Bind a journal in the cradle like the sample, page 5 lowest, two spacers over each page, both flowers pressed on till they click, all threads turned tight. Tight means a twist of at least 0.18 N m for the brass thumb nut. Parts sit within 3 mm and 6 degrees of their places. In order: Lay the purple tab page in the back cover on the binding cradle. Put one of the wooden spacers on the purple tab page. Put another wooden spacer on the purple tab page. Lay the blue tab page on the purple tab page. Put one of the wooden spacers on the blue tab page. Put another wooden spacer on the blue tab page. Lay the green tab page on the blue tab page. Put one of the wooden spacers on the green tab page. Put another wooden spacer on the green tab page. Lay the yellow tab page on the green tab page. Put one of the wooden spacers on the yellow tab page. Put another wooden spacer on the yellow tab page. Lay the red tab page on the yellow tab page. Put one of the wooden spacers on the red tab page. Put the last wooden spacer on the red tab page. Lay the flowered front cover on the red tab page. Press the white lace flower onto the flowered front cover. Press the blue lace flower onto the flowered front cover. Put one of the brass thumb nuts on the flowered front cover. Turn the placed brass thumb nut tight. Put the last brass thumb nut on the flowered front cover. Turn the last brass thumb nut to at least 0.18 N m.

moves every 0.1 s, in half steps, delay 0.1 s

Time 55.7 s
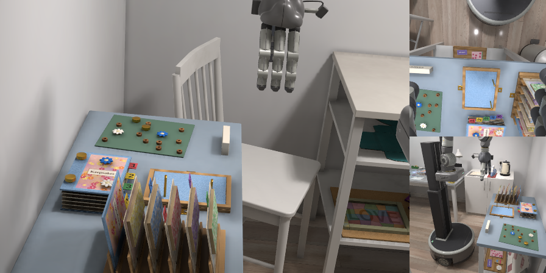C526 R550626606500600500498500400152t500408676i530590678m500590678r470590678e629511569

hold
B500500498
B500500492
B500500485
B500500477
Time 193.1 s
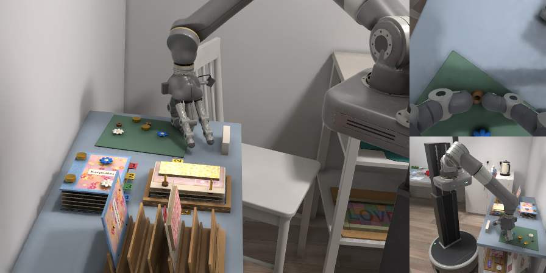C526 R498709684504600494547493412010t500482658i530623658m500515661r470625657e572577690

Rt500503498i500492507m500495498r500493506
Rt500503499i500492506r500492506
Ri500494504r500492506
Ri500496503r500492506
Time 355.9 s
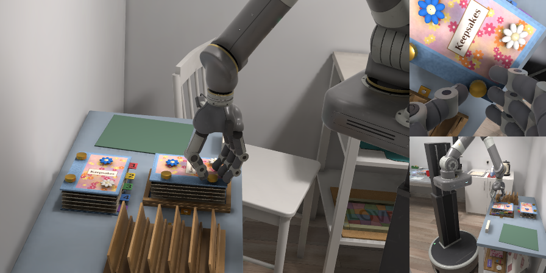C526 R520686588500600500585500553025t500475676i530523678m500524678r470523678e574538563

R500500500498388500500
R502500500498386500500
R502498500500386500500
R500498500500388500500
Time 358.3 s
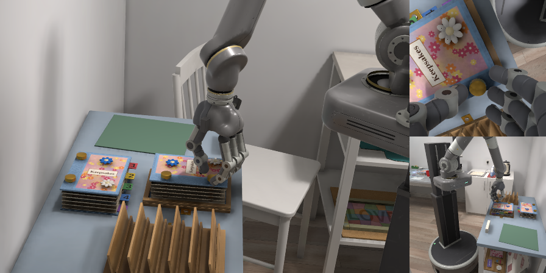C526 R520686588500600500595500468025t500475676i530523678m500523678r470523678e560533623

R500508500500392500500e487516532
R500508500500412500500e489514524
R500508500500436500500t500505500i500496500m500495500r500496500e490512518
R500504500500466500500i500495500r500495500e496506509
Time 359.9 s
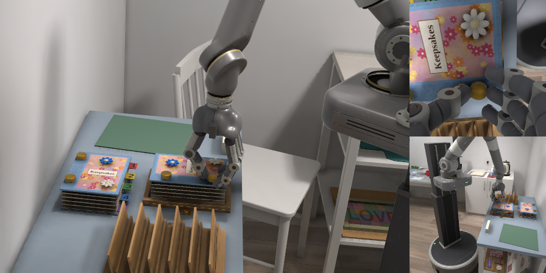C526 R520688588500600500596500472020t500479675i530518677m500522679r470517677e558534622

R502500498500614500500
R502500498500614500500i500499500
R500500498500612500500
R500500498500612500500e507494457
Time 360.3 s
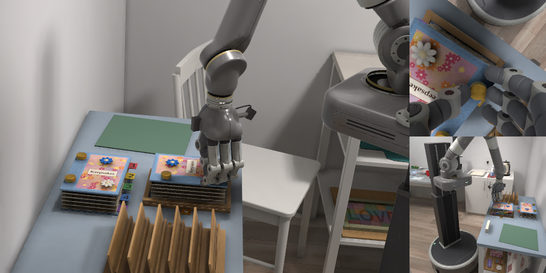C526 R520688588500600500529500404020t500479675i530517677m500521678r470517677e561531611

R500500500500612500500
R500500498500614500500
R500500498500614500500
R500500498500612500500
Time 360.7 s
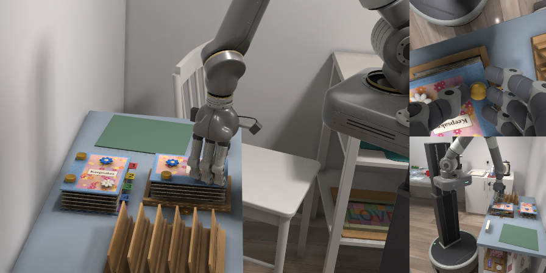C526 R520688588500600500445500417020t500479675i530517677m500521678r470517677e562531602

R500500498500612500500
R498500500500614500500
R498500500500614500500
R500500500500612500500e512504454
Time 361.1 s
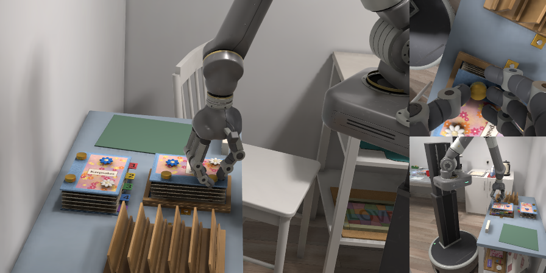C526 R520688588501600500401501490020t500479675i530517677m500521678r470517677e564531594

R500500500500612500500
R498500500502612500500
R500500500502612500500
R500500500500614500500
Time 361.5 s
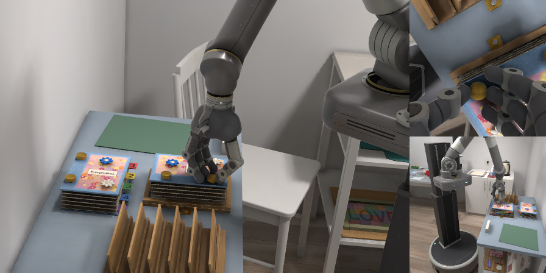C526 R520688588501600500421501562020t500479675i530517677m500521678r470517677e566532586

R500500500500614500500
R500500500502612500500
R502502500502612500500
R502500500502612500500m500493498
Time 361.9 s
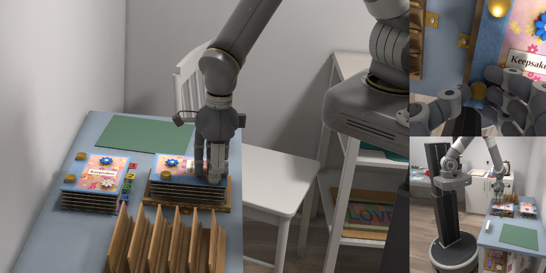C526 R520688588500600500509500600019t500479675i530517677m500522678r470517677e570535573

R502500502500612500500
R502502500500612500500
R502502500502614500500
R500500500502614500500
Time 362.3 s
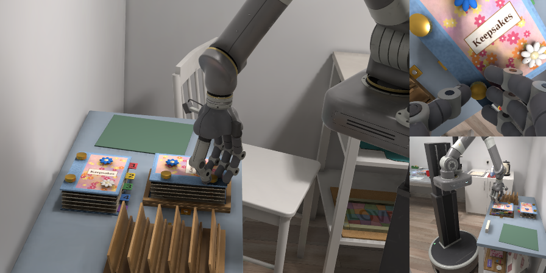C526 R520688588500600499576500566019t500479675i530517677m500522678r470517677e572538565

R502500500500610500500
R502500500500590500500
R502502500500566500500
R500502500500536500500
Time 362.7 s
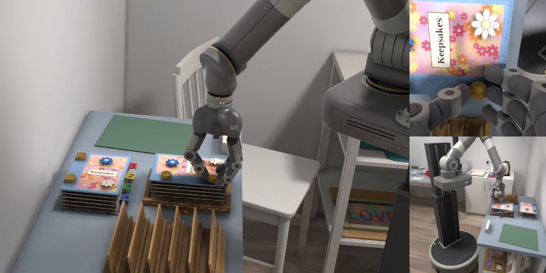C526 R520688588500600500599500484019t500479675i530517677m500521678r470517677e576546552

hold
hold
Rt500504499m500495499
Rt500502500m500498500
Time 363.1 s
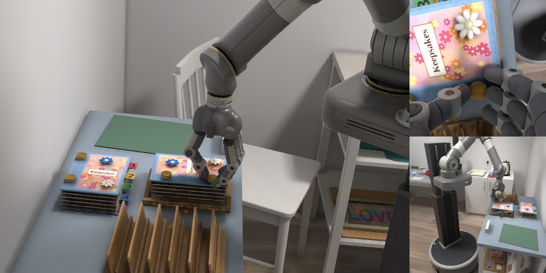C526 R520688588500600500597500474019t500479675i530517677m500521678r470517677e576546551

Rt500499500i500501500m500501500r500501500
Rt500498500i500502500m500502500r500502500
Rt500497500i500504500m500503500r500504500
Ri500503500r500503500
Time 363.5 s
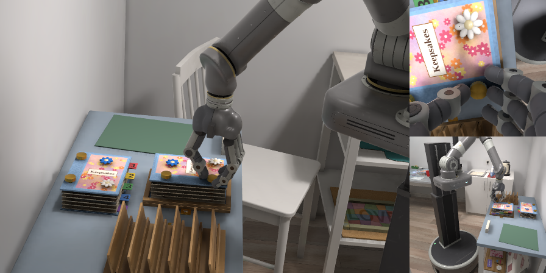C526 R520688588500600500597500475022t500477676i530518677m500523679r470518677e576546551

Rm500501500
hold
R500498500500498500500i500501500r500502500
R500496500500478500500t500499500i500502501
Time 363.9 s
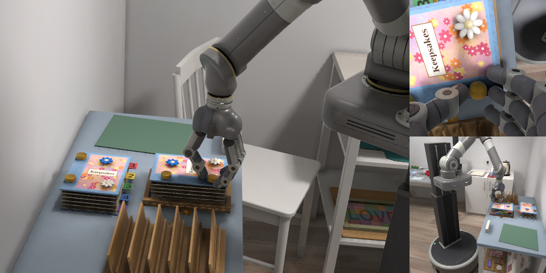C526 R520688588500600500597500475026t500476676i530520677m500525679r470521677e576546551

R500492500500452500500m500499499r500502501
R502490500500424500500i500502501
R502490502500400500500
R500492500500388500500r500501500
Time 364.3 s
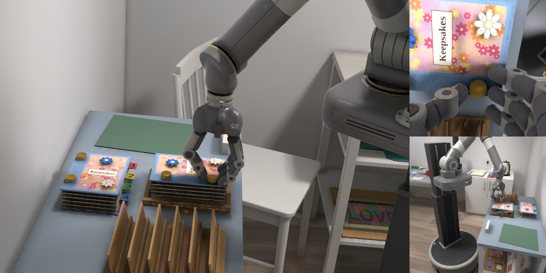C526 R520686588500600500598500520025t500475676i530522678m500524678r470523678e575540559

R498494500500386500500i500501500
R500496500500388500500e488478546
R500498500500388500500
R500500500500386500500
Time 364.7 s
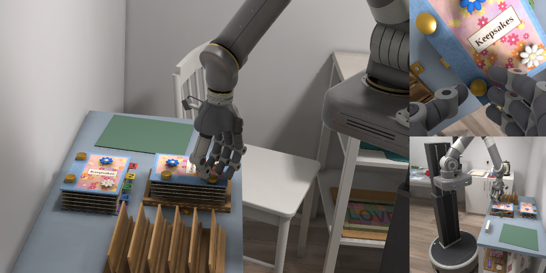C526 R520685588500600500547500588025t500475676i530523678m500524678r470524678e572534571

R500500500500388500500
R500500500500388500500
R502500500500388498500
R500498500498386498500
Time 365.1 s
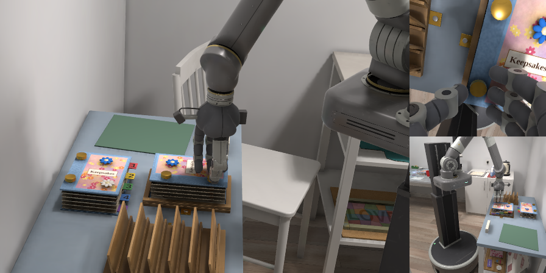C526 R520686588500600500472499596025t500475676i530523678m500524678r470524678e570532579

R500500502498386500500
R500500502500388500500
R502500500500388500500
R500500498500388500500
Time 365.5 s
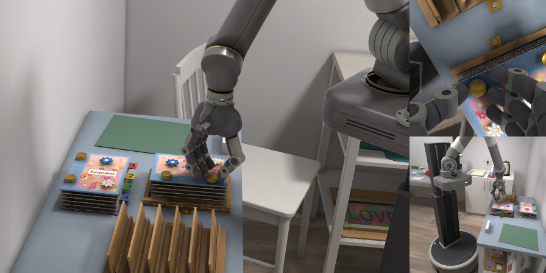C526 R520685588500600500404500529025t500475676i530523678m500524678r470524678e567529591

R500500500500388500500
R500500502498388500500
R502500500498388498500
R500500500500388500500e493502531
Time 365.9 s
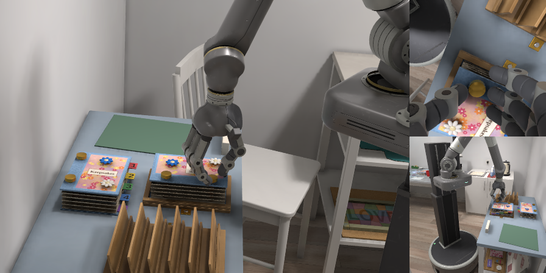C526 R520686588500600500417500444025t500475676i530523678m500524678r470524678e565529601

R500500500500388500500
R502498500500388500500
R500498502500388500500
R500500502500388500500
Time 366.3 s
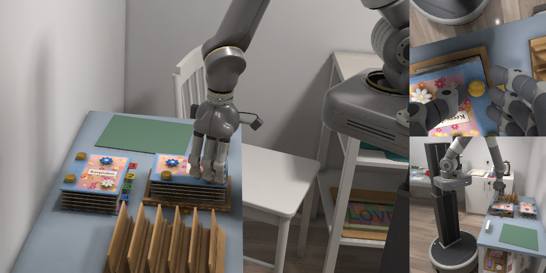C526 R520685588500600500479500402025t500475676i530523678m500524678r470524678e564529607

R500502500500386500500
R500502500500388500500
R500500500500388500500
R500502500500388500500e490510535
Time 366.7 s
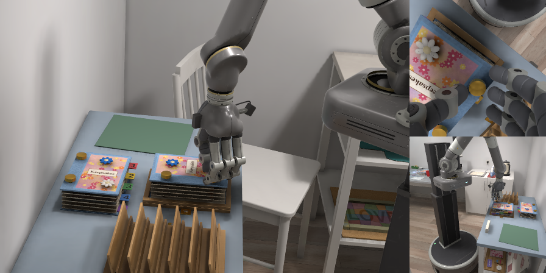C526 R520686588500600500570500429026t500475676i530523678m500524678r470524678e561531618

R500506500500388500500
R500506500500388500500
R500506500500390500500
R502508500500408500500
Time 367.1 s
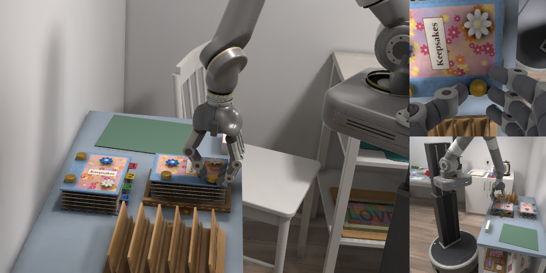C526 R520687588500600500600500509026t500475676i530523678m500524678r470524678e558535626

R500508500500434500500t500503500i500497500m500497500r500497500
R500504500500466500500t500505500i500495500m500495500r500495500
R500502500500490500500i500495500r500495500
Rt500501500i500499500m500499500r500499500
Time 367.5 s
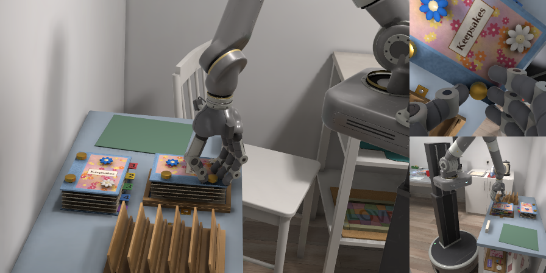C526 R520688588500600500587500549022t500477676i530520678m500522678r470521678e557537629

R500500500t500502499i500500499m500499499r500500499
Rt500505498i500499499m500497499r500499499
R500500500500502500500t500506497i500498499m500495498r500498499
R500500500500522500500
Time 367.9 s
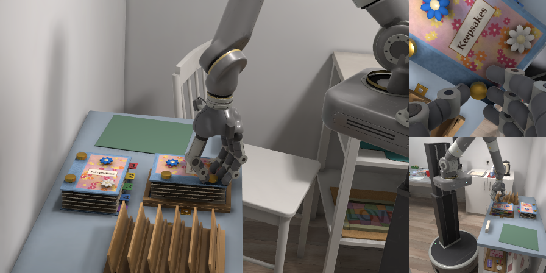C526 R520688588500600500587500548021t500478675i530519677m500522678r470519677e557537629

R502500500500548500500t500506498i500498499r500498499e504492480
R502500500500574500500m500494499r500498500
R502500500500596500500
R502500500500610500500i500499500m500495499
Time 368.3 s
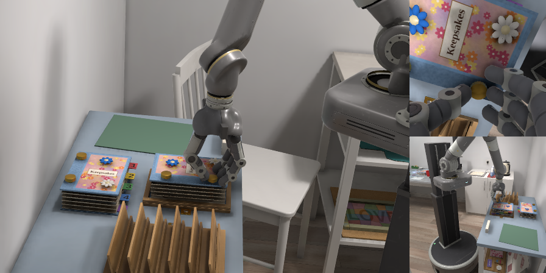C526 R520688588500600500600500506019t500480675i530517676m500522678r470517677e558535623

R502502500500612500500e507488459
R502502500500614500500
R502500498500614500500m500495498
R502500498500612500500
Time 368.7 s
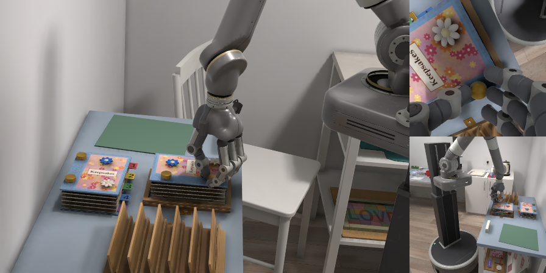C526 R520688588500600500569500427019t500479675i530516677m500521678r470517677e560532615

R500502498500612500500t500504499m500496499
R500502498500614500500t500503499i500501500m500497499r500501500e507496457
R500500498498614500500
R500500498498612500500i500501501
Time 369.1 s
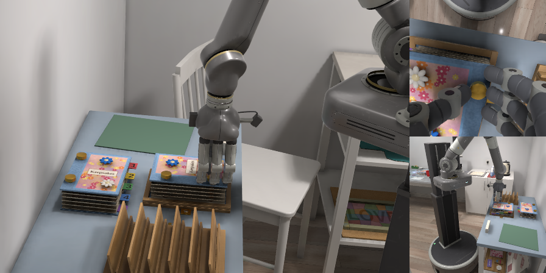C526 R520688588500600500488500401019t500479675i530517677m500521678r470517677e562531606

R500502498500614500500
R500502498500614500500
R500500498500612500500
R500500500500612500500
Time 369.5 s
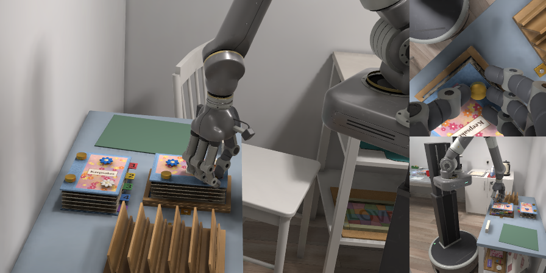C526 R520688588500600500416500446019t500479675i530518677m500521678r470517677e564531598

R500502500500614500500e508504453
R500502498500614500500
R498500498500612500500
R498500500500612500500
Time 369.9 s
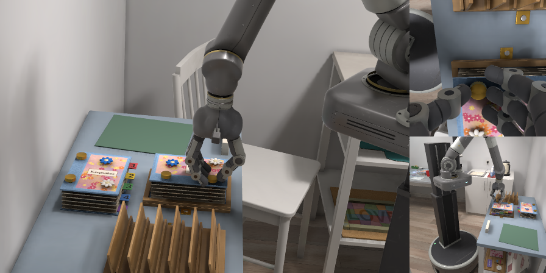C526 R520688588500600500402500521019t500479675i530517678m500522678r470518677e565531590

R500502500500612500500
R500502500500612500500
R500500500502614500500t500503500m500496499
R500500500502614500500
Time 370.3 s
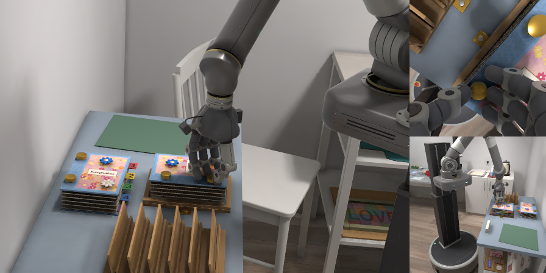C526 R520688588500600500463500593019t500479675i530517678m500522678r470518677e568533578

R500502500500612500500
R502502502500612500500
R502502502500612500500i500499500m500495499e515526440
R502502500500614500500t500503499
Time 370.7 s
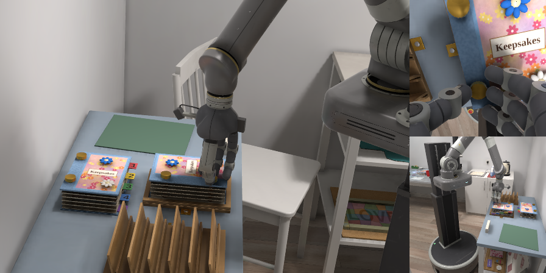C526 R520688588500600500548500587018t500480676i530517678m500521678r470518677e572537567

R502504500502614498500
R502504502502612498500r500499500
R502504502500610500500
R502504502500594500500t500503499
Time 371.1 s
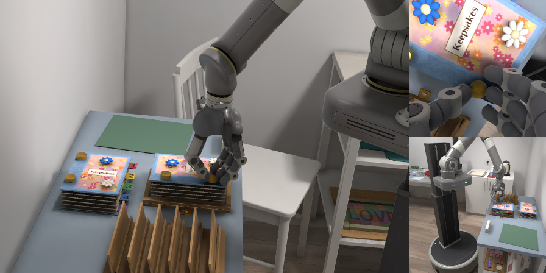C526 R520688588500600500598500519017t500480675i530517677m500521678r470517677e576544554

R502504502500570498500
R502504500500538498500
R503504503500512498500
R503504503500502500500
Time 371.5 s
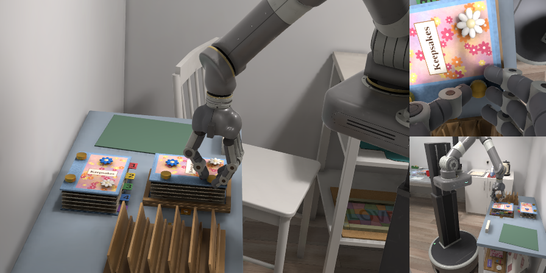C526 R519688588500600500597500475017t500480675i530517677m500520678r470517677e577548549

hold
hold
R503504503
hold
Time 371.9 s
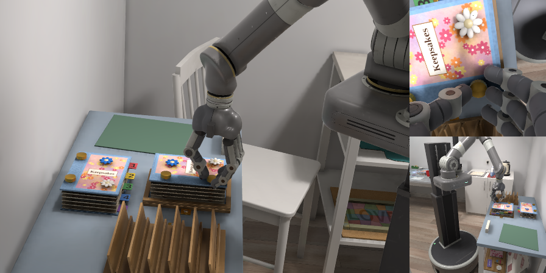C526 R519688588499600500596501474017t500480675i530517677m500521678r470517677e577548549

hold
hold
hold
hold
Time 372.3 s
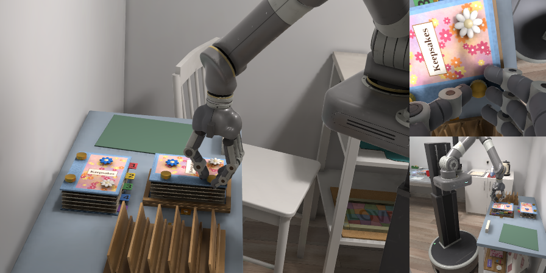C526 R519688588499600500596501474017t500480675i530517677m500520678r470517677e577548549

Rt500501500m500499500
Rt500499500m500501500
Rt500498500i500502500m500502500r500502500
Rt500496500i500504500m500503500r500504500
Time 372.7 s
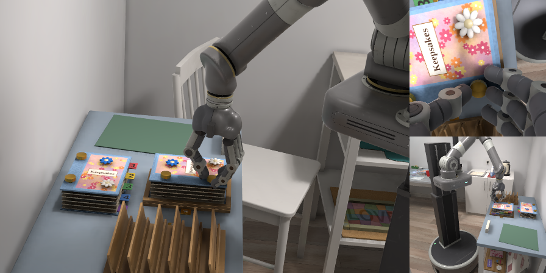C526 R519688588499600500596501474018t500480675i530517677m500521678r470517677e577548549

Rt500495500i500505500m500504500r500505500
Rt500493500i500507500m500505500r500507500
Rt500493501m500502500r500506501
Rt500496501i500504501m500501500
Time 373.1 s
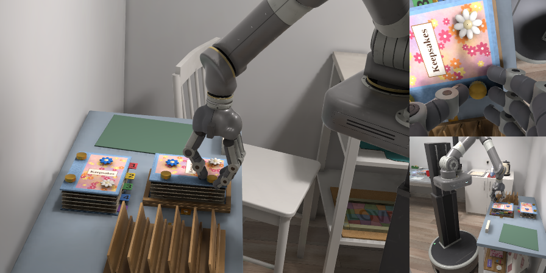C526 R520688588500600500597500474027t500475675i530521677m500525678r470521677e577548549

hold
R500500500500498498500i500502500
R500496502499480496500i500501500
R498492502500456492500
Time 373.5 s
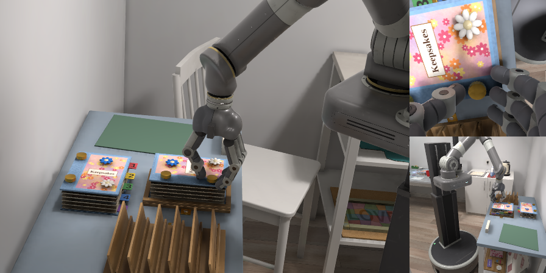C526 R520688588501600500597499477032t500471676i530526678m500526678r470525678e576547550

R498492502499426494500
R498492498500402498500
R500492498500390500500
R500494498500388500500
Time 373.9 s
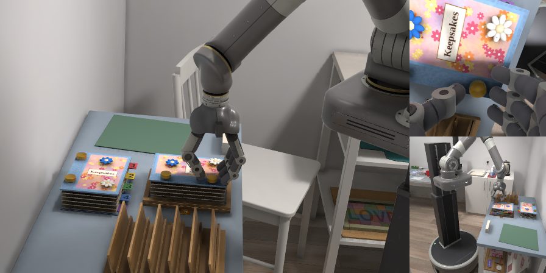C526 R520686588504600502592496538032t500471676i530526678m500526678r470525678e574541559

R500496500500388500500
R502498498500388500500
R502500498500388500500
R502500500500388500500
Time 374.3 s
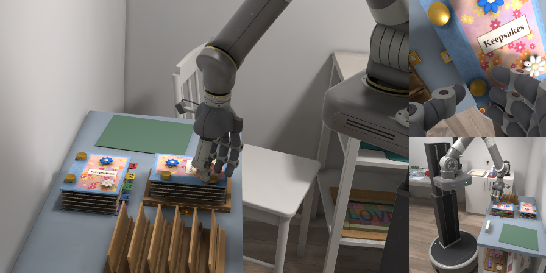C526 R520686588501600504529496595032t500471676i530526678m500526678r470525678e573535570

R502500500500388500500
R504500501500388500500
R504500501500390498500
R502500500500390498500
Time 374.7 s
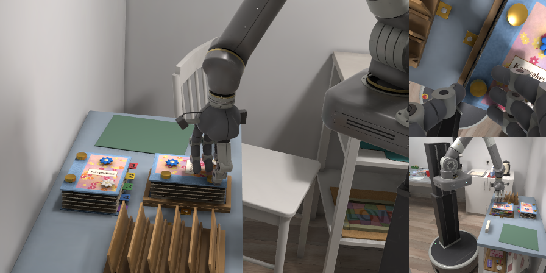C526 R520686588497600504445495584032t500471676i530526678m500526678r470525678e570531581

R502500502498388500500
R502500502498388500500
R501500504500388500500
R500500502500388500500
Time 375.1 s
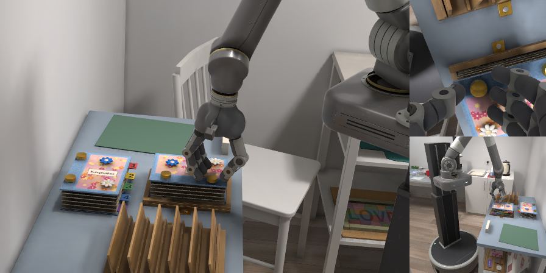C526 R520686588496600501403496523032t500471676i530526678m500526678r470525678e568529591

R500500502498390500500
R499500504498390500500
R499500504500388500500
R500500502500388498500e488506544
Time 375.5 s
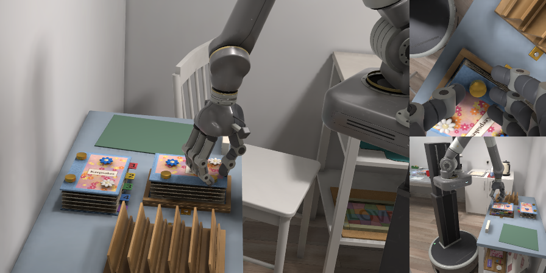C526 R520686588496600497427495432032t500471676i530526678m500526678r470525678e564529606

R498500500500388498500
R498500502500388500500
R500500502498388500500
R498500500498388500500
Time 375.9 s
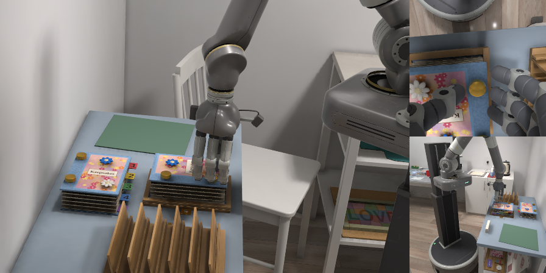C526 R520686589500600496495496400032t500471676i530526678m500526678r470525678e562530613

R496500499500390500500
R498502498500388500500
R500502498500388500500
R500504500500390500500
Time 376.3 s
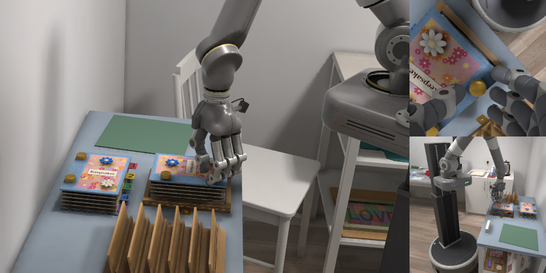C526 R520686588504600497581495441032t500471676i530526678m500526678r470525678e558535625

R498506500500388500500e485516521
R500508498500390500500
R501508496500408500500
R500508498500432500500t500503500i500497500m500498500r500498500
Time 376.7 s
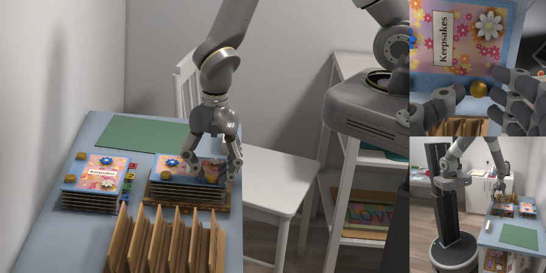C526 R519687588504600501598495521032t500471676i530526678m500526678r470525678e555538630

R500506500500462500500t500506500i500495500m500495500r500495500
R500504500500486500500i500495500
R502506500t500506500i500495500m500495500r500495500
R502510500t500503499i500500499m500499500r500500499
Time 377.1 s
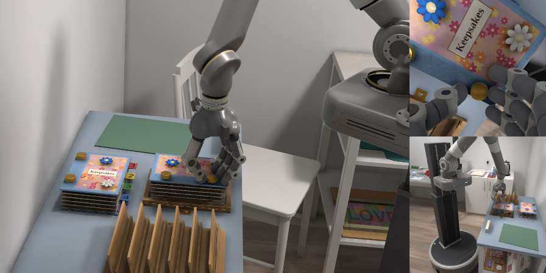C526 R519688588504600502589496545026t500475676i530522678m500524678r470522678e555539631

R502512500t500507497i500498499m500496498r500499499
Rt500512495i500496498m500493497r500496498
Rt500515494i500494498m500490497r500494498
hold
